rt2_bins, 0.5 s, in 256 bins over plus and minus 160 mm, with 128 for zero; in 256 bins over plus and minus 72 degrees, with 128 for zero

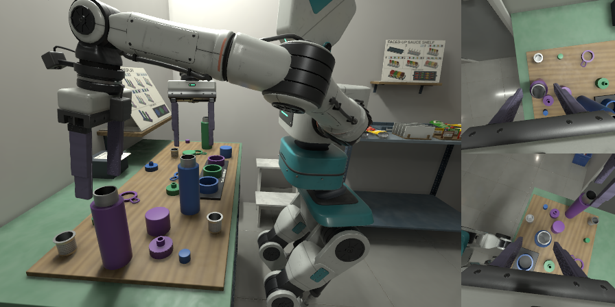R 439 204 215, -6 39 -92, 99 14 0, 82. L 579 422 204, 17 0 -98, -4 -100 0, 83. Base. Camera 337 800 394, 0 -94 -33, -100 -1 2

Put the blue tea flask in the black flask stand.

0 138 153 121 135 129 104 91 128 128 128 128 128 128 91 128 128 128
